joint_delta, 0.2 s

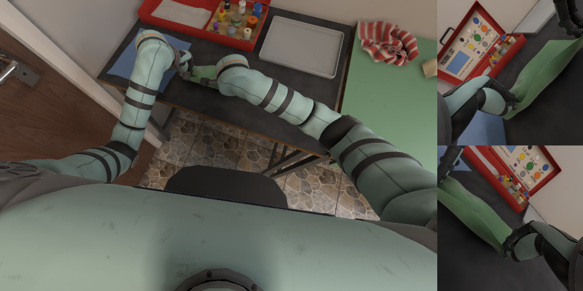R joints 53 14 -56 98 55 -127 126, 473 8 52, 0 0 -100, 97 -23 0, 0, tips 14 38 103, 19 47 104, 3 42 103. L joints 25 15 -8 108 47 -103 40, 513 182 53, 0 0 -100, -97 23 0, 0, tips 10 -38 103, 19 -43 106, 4 -53 104. Torso joints 252. Base. Head 8 66. Camera 108 9 548, 29 6 -95, 14 -99 -2

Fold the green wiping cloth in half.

R497497501503502492504500t503526484i497483492m501494497 L497500500505502494502500t507473484i496524487m500509496 B500500500
